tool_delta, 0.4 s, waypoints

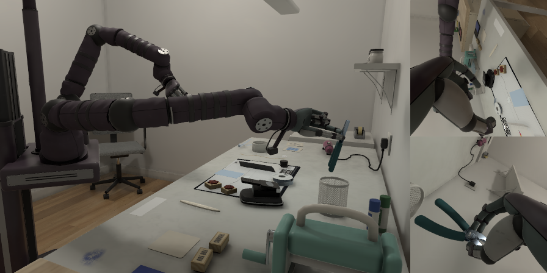R 384 166 861, 93 21 -29, 30 0 95, 23, tips 15 23 139, 23 59 140, 6 63 140, -9 37 58, -23 36 52. L -76 145 1309, 70 71 -13, 18 0 98, 41, tips 15 -2 139, 15 -81 141, 7 -35 79, -9 -32 70, -22 -32 62. Camera 398, 0 19 98, 100 -1 0

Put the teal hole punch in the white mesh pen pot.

R500494508500498500486t502525492i498488495m499487495r500500500l500499500 L500500500500500500501t500500500i500500500m500500500r500500499l500500500
